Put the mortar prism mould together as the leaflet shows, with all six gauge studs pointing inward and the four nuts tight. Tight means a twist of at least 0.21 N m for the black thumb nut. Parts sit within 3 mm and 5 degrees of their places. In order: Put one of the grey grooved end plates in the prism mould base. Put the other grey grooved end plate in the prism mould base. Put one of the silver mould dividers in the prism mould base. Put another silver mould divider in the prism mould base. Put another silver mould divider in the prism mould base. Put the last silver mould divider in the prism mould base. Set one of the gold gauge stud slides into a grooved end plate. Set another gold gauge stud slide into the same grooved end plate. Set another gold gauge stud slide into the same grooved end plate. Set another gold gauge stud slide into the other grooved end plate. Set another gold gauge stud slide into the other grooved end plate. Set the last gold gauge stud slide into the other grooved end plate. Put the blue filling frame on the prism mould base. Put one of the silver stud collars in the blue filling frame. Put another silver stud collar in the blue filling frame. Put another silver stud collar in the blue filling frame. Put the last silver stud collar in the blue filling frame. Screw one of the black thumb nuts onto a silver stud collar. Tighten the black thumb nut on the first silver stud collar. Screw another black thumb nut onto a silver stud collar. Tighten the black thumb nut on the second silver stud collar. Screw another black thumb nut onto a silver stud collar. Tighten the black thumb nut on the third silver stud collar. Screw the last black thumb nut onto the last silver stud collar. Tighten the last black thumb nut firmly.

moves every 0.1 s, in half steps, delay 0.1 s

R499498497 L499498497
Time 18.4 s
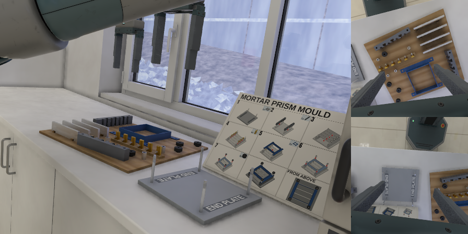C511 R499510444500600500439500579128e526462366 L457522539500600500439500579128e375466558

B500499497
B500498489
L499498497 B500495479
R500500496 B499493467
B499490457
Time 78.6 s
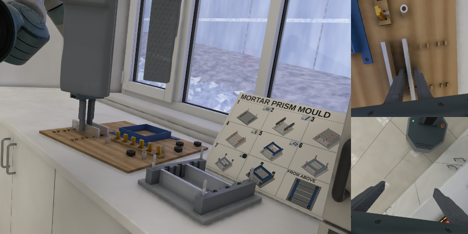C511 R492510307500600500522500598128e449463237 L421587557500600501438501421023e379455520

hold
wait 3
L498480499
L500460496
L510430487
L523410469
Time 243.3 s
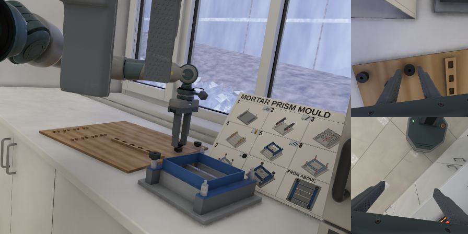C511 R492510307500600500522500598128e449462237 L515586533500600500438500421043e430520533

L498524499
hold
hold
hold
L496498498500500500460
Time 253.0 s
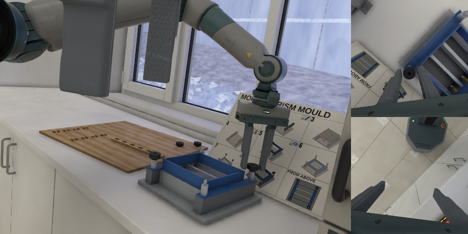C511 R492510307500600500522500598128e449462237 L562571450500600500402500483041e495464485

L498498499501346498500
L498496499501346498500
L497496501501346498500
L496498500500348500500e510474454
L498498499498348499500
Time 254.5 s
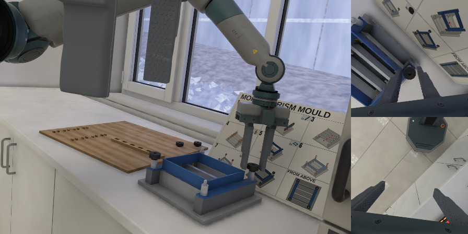C511 R492510307500600500522500598128e449462237 L562572450500600500599500514041e497451469

L498498499
hold
hold
hold
L496498498501500498460
hold
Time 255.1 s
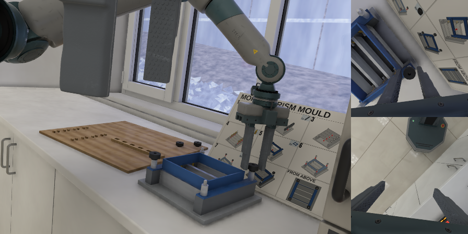C511 R492510307500600500522500598128e449462237 L562572450500600500598500522041e497451469

hold
hold
L497498501500502500500
L497498501500536500500e502522523
L497498501500584500500
L497498501500628500500
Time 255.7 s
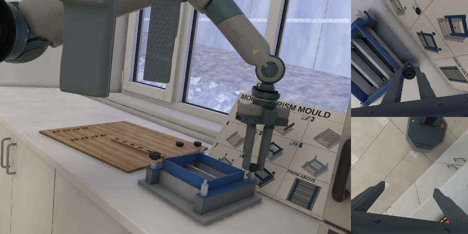C511 R492510307500600500522500598128e449462237 L562572450500600500599500514031e497452469

L497498501500650500500
L498498499500658500500e497548549
L498498499500660500500
L498498499500662500500
L498498499502662501500
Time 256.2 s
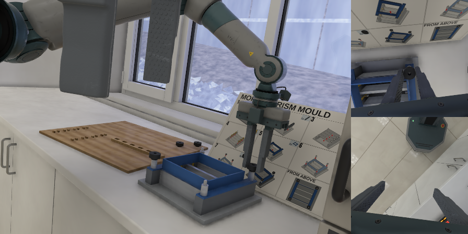C511 R492510307500600500522500598128e449462237 L563572450500600500563500422031e495459480

L498498499502662501500
L498498499502662501500e501542527
L498498499502662501500
L498498499502662501500
L498498499500660500500
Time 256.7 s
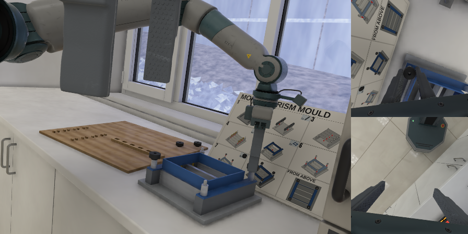C511 R492510307500600500522500598128e449462237 L563572450500600500457500410031e494467487

L498498499501658498500
L498498499501654498500e502530514
L498498499501654498500
L498498499501654498500
L498498499501654498500e502526510
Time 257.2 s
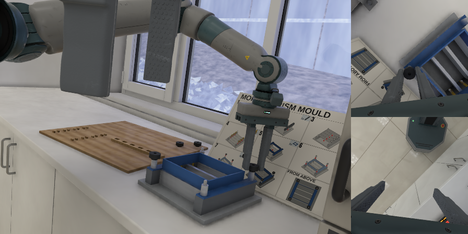C511 R492510307500600500522500598128e449462237 L562572450500600500400500495031e494472491

L498498499503654499500
L498498499503654499500
L496498498501654498500e504524506
L496498498500654500500
L496498498502646501500
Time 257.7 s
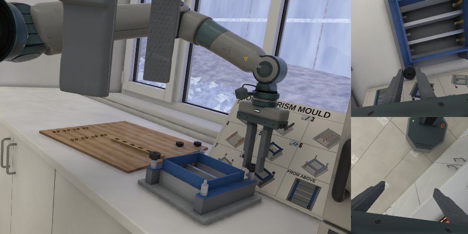C511 R492510307500600500522500598128e449462237 L562572450501600500447500585031e493476493

L496498498502622501500e505502494
L496498498502590501510e507486485
L496498498502552501509
hold
L498498499500508500500
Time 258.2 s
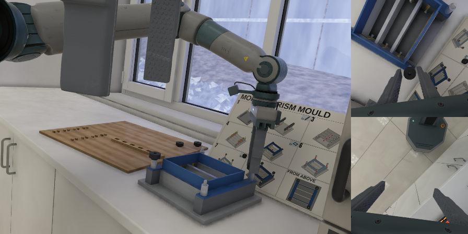C511 R492510307500600500522500598128e449462237 L562572450501600500514500599040e493476493

L498496499500488500500e504486486
L498496499500444500500e506472477
L498496499501398498500
L498496499501366498500
L498496499499352497500
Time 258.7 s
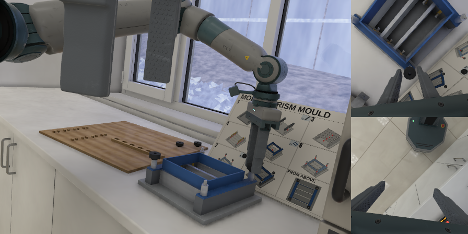C511 R492510307500600500522500598128e449462237 L563572450501600500483500599040e494472491

L498498499498348499500
L498498499498348499500
L498498499498354499500
L498496499500360500500e507484479
L498496499500358500500
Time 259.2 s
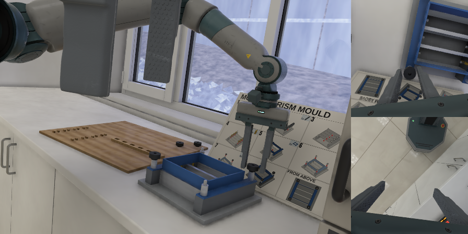C511 R492510307500600500522500598128e449462237 L563572450501600500407501537040e494466486

L497496501500354500500
L497498501498350499500
L498498499499348497500
L496496498499348497500
L498496499501346498500e509472456
